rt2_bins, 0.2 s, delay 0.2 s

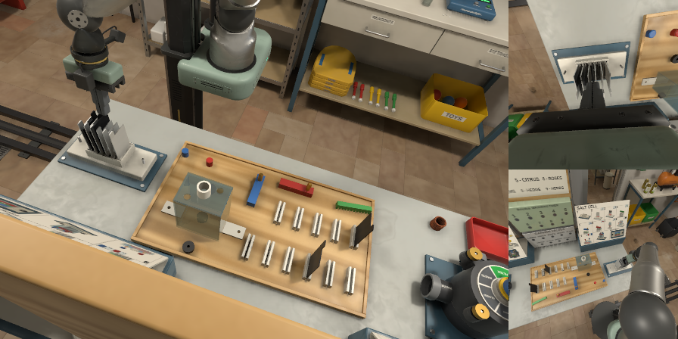R -136 -436 172, 2 -13 -99, 100 -3 3, 1. Base. Camera 296 -895 757, -7 59 -81, 95 28 13

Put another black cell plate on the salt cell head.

0 128 129 125 128 128 128 255 128 128 128
